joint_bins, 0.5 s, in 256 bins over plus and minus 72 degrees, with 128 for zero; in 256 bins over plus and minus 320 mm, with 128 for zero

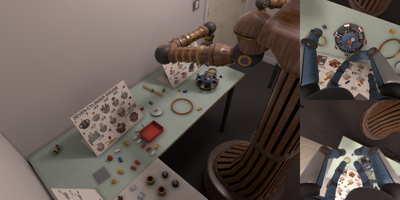R joints 76 79 -89 143 84 -100 -18, 435 -301 1116, 0 0 -100, 10 100 0, 43, tips 0 -32 179, 32 0 179, 0 31 179, -32 0 179. L joints 29 74 -96 113 73 -91 68, 556 3 1002, 0 0 -100, -96 28 0, 9, tips 0 14 163, 115 0 177, 1 -15 164, -116 0 177. Torso joints 444. Base. Camera -408 981 1965, 64 -32 -70, -52 -85 -9

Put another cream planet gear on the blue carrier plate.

128 128 128 128 128 128 128 56 128 128 128 128 128 128 128 128 128 128 128 128 123 118 128 125 119 125 176 0 128 128 128 128 128 128 128 128 128 128 128 128 128 128 128 128
